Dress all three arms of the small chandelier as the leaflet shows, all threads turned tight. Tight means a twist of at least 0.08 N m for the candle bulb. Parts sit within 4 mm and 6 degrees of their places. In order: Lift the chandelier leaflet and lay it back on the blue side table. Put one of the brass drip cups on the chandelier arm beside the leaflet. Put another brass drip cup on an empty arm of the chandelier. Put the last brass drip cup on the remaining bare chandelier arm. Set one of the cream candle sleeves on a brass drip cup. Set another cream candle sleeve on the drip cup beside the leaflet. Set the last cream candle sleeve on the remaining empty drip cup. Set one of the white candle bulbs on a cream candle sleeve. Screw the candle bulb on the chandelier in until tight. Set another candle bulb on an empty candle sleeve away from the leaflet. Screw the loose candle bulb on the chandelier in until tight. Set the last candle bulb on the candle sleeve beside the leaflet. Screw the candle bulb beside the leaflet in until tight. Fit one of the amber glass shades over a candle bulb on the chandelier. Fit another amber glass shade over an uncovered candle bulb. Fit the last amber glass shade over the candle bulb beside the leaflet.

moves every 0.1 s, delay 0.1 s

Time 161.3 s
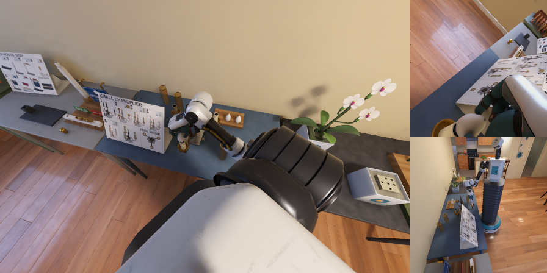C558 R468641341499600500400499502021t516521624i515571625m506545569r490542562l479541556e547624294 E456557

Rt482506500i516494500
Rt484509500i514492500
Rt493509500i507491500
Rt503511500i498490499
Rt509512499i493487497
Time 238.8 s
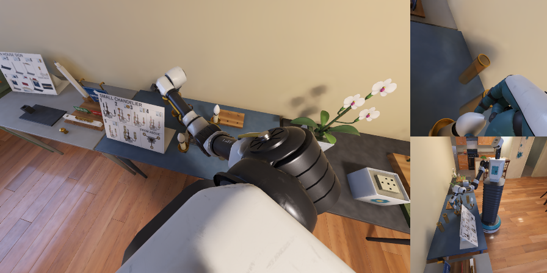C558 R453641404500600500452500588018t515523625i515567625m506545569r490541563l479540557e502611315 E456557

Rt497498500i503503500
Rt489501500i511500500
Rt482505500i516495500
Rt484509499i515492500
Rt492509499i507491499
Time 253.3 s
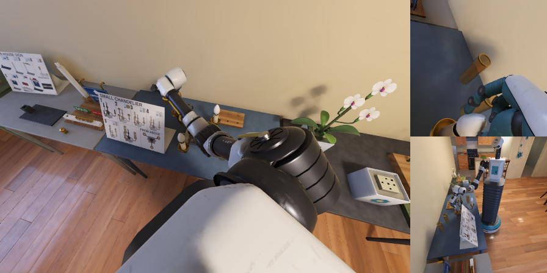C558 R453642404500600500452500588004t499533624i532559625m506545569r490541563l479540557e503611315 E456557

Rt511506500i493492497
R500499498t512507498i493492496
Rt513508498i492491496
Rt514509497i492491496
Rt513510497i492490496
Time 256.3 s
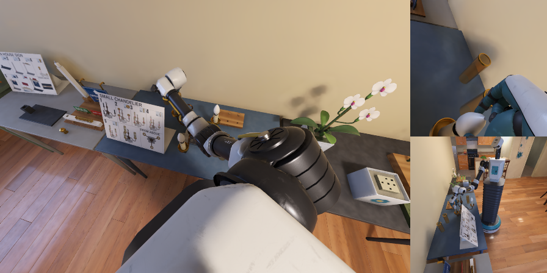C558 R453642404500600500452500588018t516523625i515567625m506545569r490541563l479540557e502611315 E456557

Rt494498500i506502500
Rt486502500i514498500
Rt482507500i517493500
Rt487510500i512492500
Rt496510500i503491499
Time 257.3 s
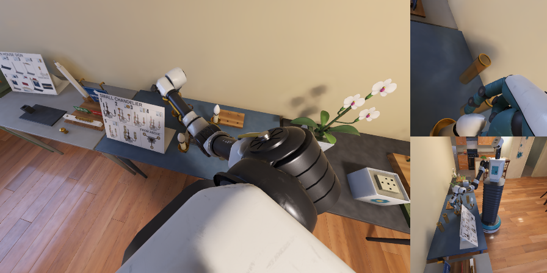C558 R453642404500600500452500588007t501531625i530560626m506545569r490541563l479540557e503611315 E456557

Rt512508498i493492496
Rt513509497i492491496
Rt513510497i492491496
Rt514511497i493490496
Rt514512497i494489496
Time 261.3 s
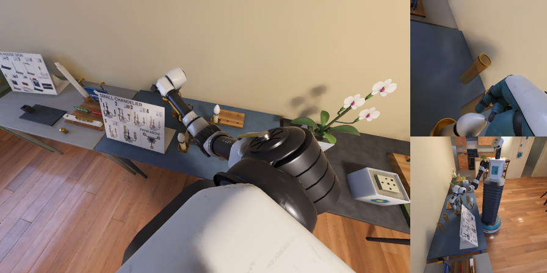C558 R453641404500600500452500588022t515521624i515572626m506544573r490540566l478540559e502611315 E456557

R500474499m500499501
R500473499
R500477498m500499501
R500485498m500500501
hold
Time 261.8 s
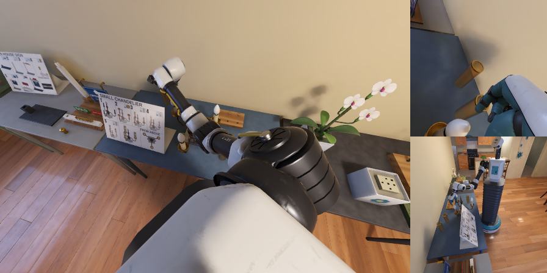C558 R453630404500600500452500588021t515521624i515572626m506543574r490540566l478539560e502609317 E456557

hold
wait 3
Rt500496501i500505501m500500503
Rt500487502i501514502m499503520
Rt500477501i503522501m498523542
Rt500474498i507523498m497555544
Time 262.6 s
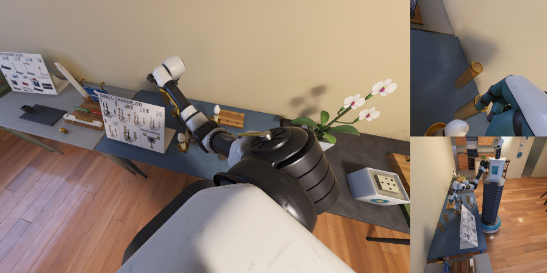C558 R453630404500600500452500588030t515516625i516579627m506543582r490540566l478539560e501608318 E456557

Ri506517497m501551527
Rt500489498i505510498m502531507
Rm502516500
hold
Ri500502499
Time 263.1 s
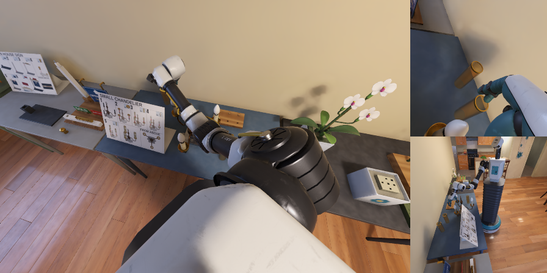C558 R453630404500600500452500588096t515488623i524604625m506603626r490540566l478539560e501608318 E456557

hold
R500496499t500510501i500495500m500494499
R500489498t500516501i500490500m500488499
R502479497t500515501m500488500
R510468494500504500500t500512500i501495498m500487500
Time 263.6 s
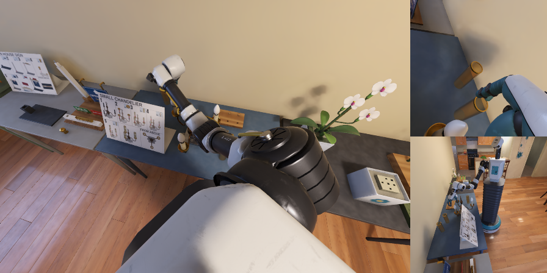C558 R453627404500600500452500588079t515501624i523593627m506597625r490540566l478539560e501607319 E456557

R521461490500508500500i501492499m500489500
R534467484500512500500t500505500i500499500m500498500
R543478479500515500500t500509500i499497500m500498500r500500498l501500498
R549486477500518500500t500502500i500498500r500499500l501500500
R549492476500518500500t500504500i500495500m500496500r500500499l500500499
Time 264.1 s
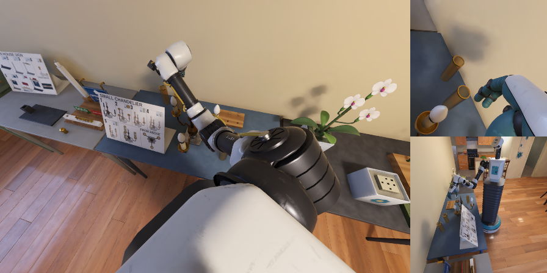C558 R468612397500600501470499595059t515513624i523587625m506587625r490540565l479539559e513611319 E456557

R549499473500519499500t500496500i500498500m501498500r500500501l500500501
R546506471499519499500t500496500i500499500
R542513468499518500500
R538519467499518500500
R535524465499517499500
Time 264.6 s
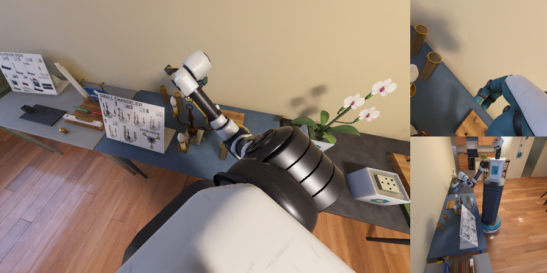C558 R492616382499600501504499600059t515510624i524584625m507584625r490540566l479539559e538618311 E456557

R533526465500517499500
R530529464500516500500
R528531465500515500500
R526533465499515499500
R524534465499515499500
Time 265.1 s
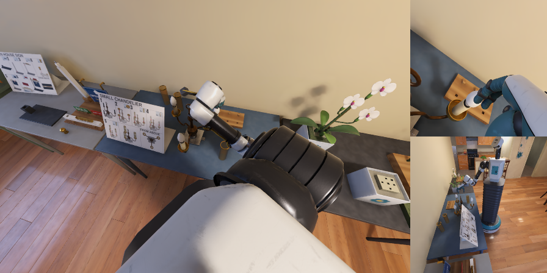C558 R509631364500600501533499594059t515510624i524584625m507584625r490540566l479539559e556622292 E456557

R522534466500514500500
R521534466500513500500
R520535466499513499500
R518533469499512499500
R513526477500509500500
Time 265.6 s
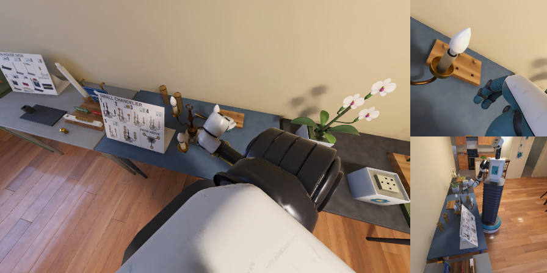C558 R520648348500600500554500584059t515510624i524584625m507584625r490540566l479539559e561624272 E456557

R509518484500507500500
R504509492
R500502497
hold
hold
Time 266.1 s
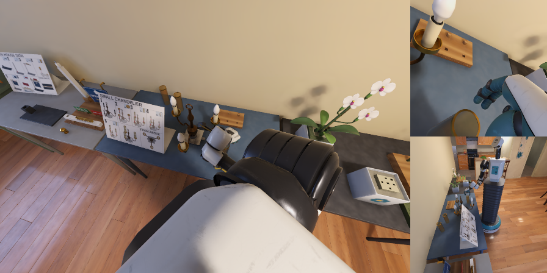C558 R525657340500600500562500578059t515510624i524584625m507584625r490540566l479539559e562623262 E456557

hold
hold
R498499501
R497500501
hold
hold
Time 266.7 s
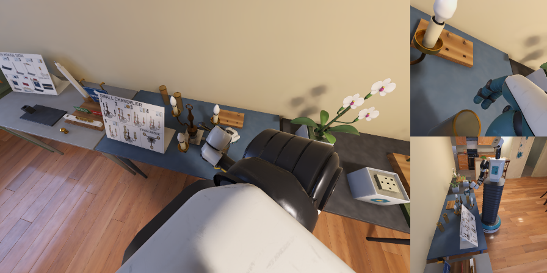C558 R524657340500600500562500578059t515510624i524584625m507584625r490540566l479539559e561624262 E456557

hold
R500505500
R500511500
R500518500
R500521500
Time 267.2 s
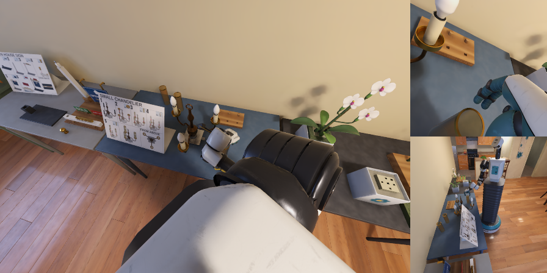C558 R524661341500600500562500578059t515510624i524584625m507584625r490540566l479539559e561624261 E456557

R500519500
R499513500
R498506500
hold
hold
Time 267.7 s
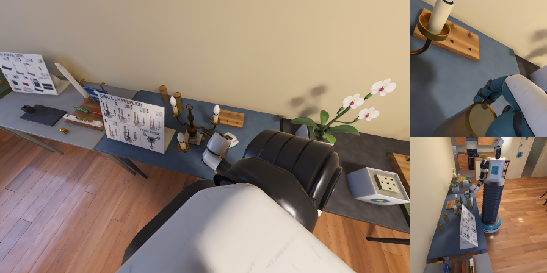C558 R525668341500600500562500578059t515510624i524584625m507584625r490540566l479539559e560624259 E456557

hold
Rt500505500i500495500m500495500
hold
Rt500505500i500495500m500495500
Rt500504500i500495500m500495500
Rt500504500i500495500m500495500
Rt500499500i500495500m500498500
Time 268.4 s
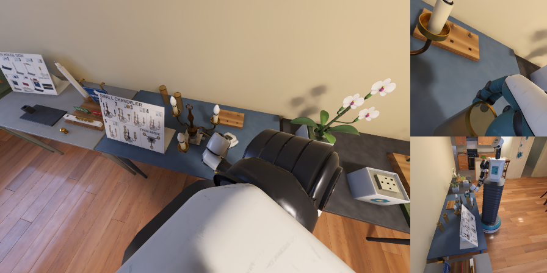C558 R525668341500600500562500578047t515515625i524577626m507577625r490540566l479539559e560624259 E456557

Rt500501500i500499500
Rt500507499i500498499m499498499r500500499l500500499
Rt501513498i500496499m499495499r500500497l500500497
Rt501514498i499495499m500494499l501500497
R499496500i499494499r500500497
R499489500t500513498i499493499m500493498r500500497l501501498
R495481501500497500500l501501498
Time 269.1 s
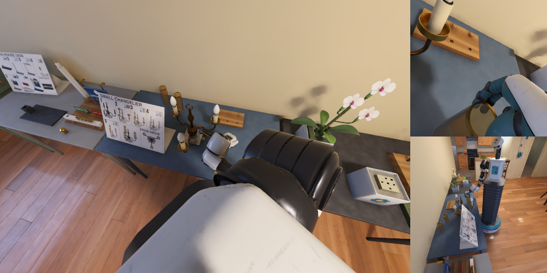C558 R525668341500600500562500578045t515516624i524576625m506576625r490540563l479539557e560624259 E456557

R489475503500493500500r500500497l500500498
R480470506500486500500l500500498
R471467510500478500500r500501497l500500498
R466466511500474500500
R463465512500472500500l500501498
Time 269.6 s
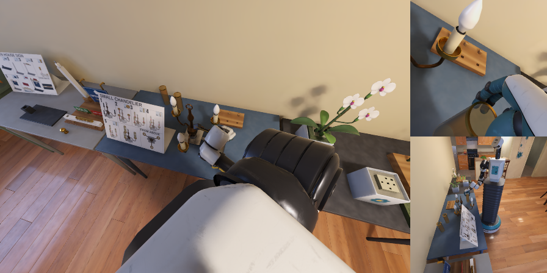C558 R517655343500600500546500589044t515516624i524575625m506576625r490540559l479540553e558625262 E456557

R463465511500472500500r499501499
R464465512500472500500
R465465511500473500500
R464464512500472500500r500501499l500501499
R464465511500472500500
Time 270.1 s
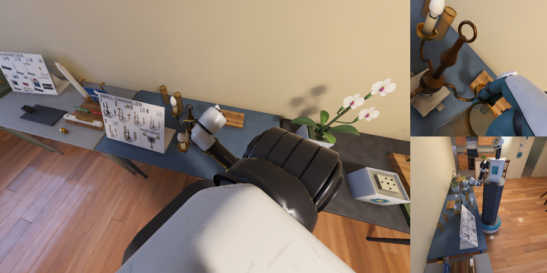C558 R499637350500600500496500600044t515516624i524575625m506576625r490541557l478541551e549628275 E456557

R464465511500472500500
R464465511500473500500
R464464511500472501500
R465465510500472501500
R467466509500473500500
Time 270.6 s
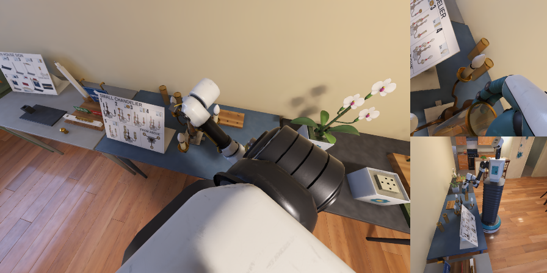C558 R479617357500600500443500582044t515516624i524575625m506576625r490542556l478542551e536623302 E456557

R469467506500473500500
R472468504500472501500
R478471501500473501500
R483473498500473501500
R490477492500473501500
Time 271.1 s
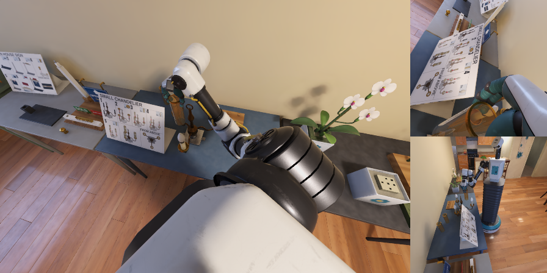C558 R466603360500600500412500548044t515516624i524575625m506576625r490542556l478542551e528614317 E456557

R498481486500473501500
R505486479500472500500
R511491474499472500500
R512497471499474500500
R510504471499475501500
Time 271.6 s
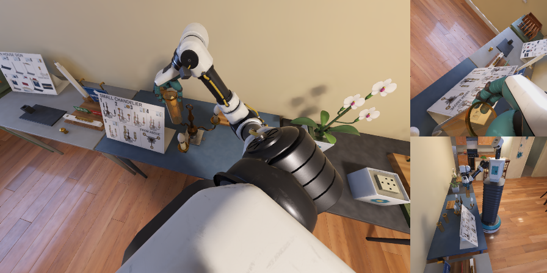C558 R466595352500600501400500499044t515516624i524575625m506576625r490542556l478542551e538603327 E456557

R504509475499478501500
R499511481499483500500
R496508488499490500500
R497503494
R499500498
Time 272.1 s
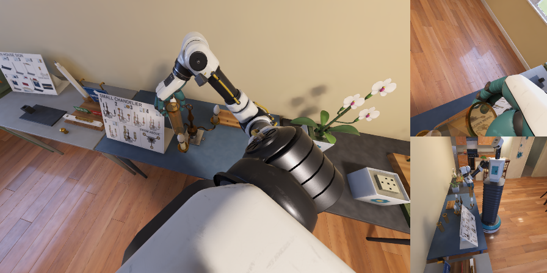C558 R468599341499600500407499464044t515516624i524575625m506576625r490542556l478542551e544602327 E456557

hold
hold
hold
hold
R500498498
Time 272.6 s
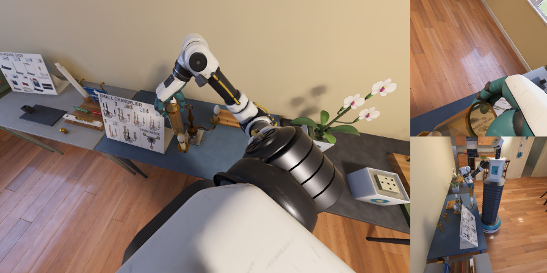C558 R468599341499600500407499464044t515516624i524575625m506576625r490542556l478542551e544602327 E456557

hold
R500498498
hold
hold
R499506498
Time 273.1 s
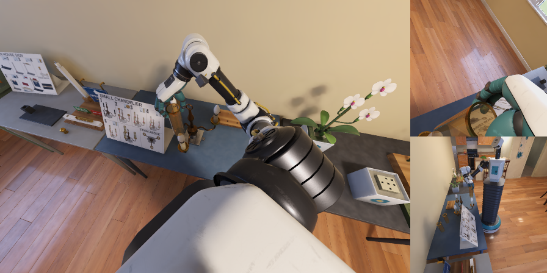C558 R468599341499600500407499464044t515516624i524575625m506576625r490542556l478542551e545602327 E456557

R499514497
R499522497
R500526498
R500528498
R499529499
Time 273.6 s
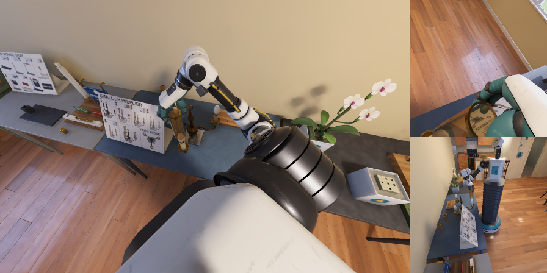C558 R469610340499600499407499464044t515516624i524575625m506576625r490542556l478542551e547608320 E456557

R499529499
R499529499
R499528498
R499528498
R499528499
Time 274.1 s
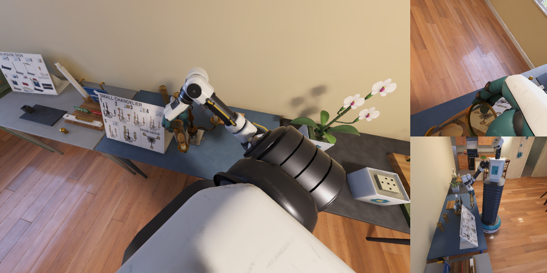C558 R468626340499600499407499464044t515516624i524575625m506576625r490542556l478542551e546616310 E456557

R499526499
R499521499
R500514499
R500506499
hold
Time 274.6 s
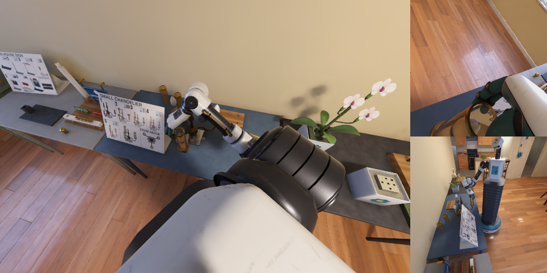C558 R469638341499600500407499464044t515516624i524575625m506576625r490542556l478542551e545620304 E456557

hold
Rt501510499i499495500m500495499r500501500
Rt500503500i500498500m500498500
Rt500499500i500501500m500501500r500499500
R499498499t500497500i500503500m500503500r500499500
Rt500496500i500505500m500505500
Rt500494500i500507500m500507500r500499504l501498502
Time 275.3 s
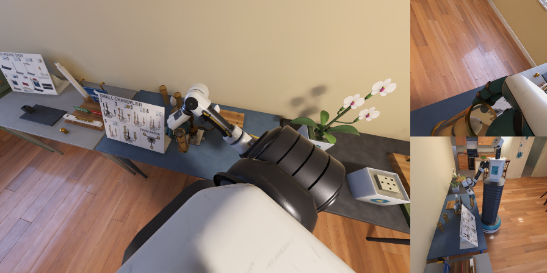C558 R468638341499600500407499464051t515513624i524578625m506579625r490542556l478542550e545620304 E456557

R499499499t500496500l501498505
Rr500499507l500499504
Rl499501504
Rr500500504l500499504
Rr500500502
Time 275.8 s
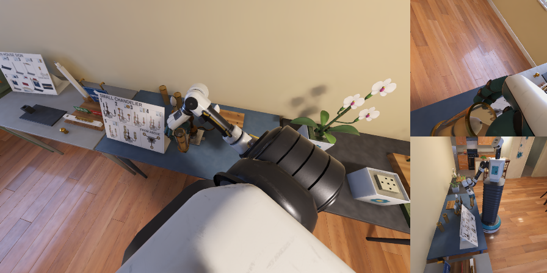C558 R468638341499600500407499464060t515509624i524584625m506584625r490540564l478540556e545620304 E456557

Rr500500502l501499503
Rt500501500
R499497499
R499489499
R499479500
R496467503501503499500
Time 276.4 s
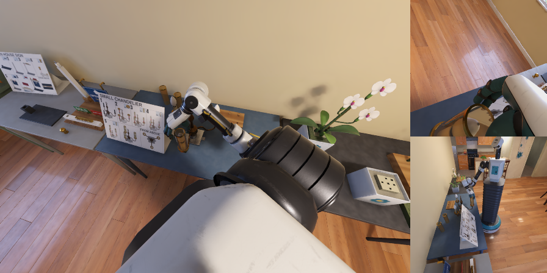C558 R468634341499600500407499464060t515509624i524584625m506584625r490540566l479539560e546618306 E456557

R490461509500507499500
R480470520500514500500
R472485530500520500500
R474494527500519500500
R481497519500514500500
